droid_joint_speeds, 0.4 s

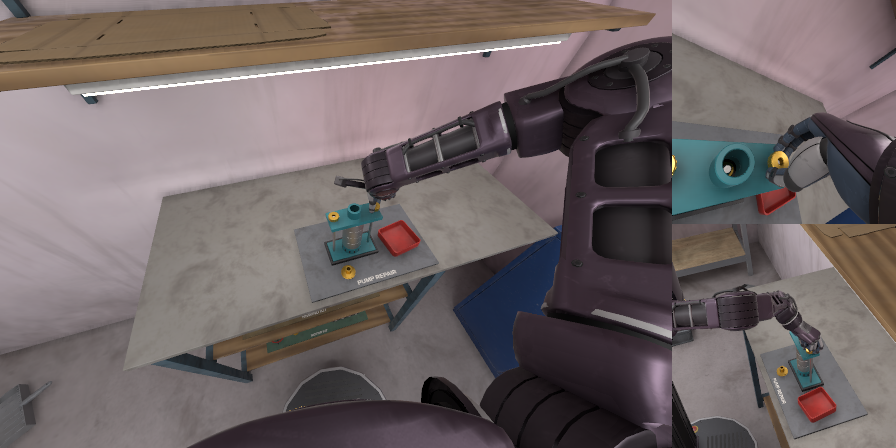R joints 117 34 -136 115 60 -65 116, 513 -159 1091, -1 0 -100, 89 -45 -1, 19, tips 15 21 104, 20 52 105, 6 54 105, -8 34 52, -17 33 47. Torso joints 804. Base. Head -7 52. Camera 127 -11 1518, 62 -7 -78, -12 -99 0

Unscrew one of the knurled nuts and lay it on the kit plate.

[-0.36, 0.72, 0.50, -0.13, 0.20, 0.94, -2.54, 0.95, 0.000, 0.000, 0.000, 0.000, 0.000, 0.000, 0.000, 0.000, 0.000, 0.000, 0.000, -0.007, -0.002, -0.001, -0.007, 0.003, 0.000, 0.000, 0.000, 0.00, 0.00]
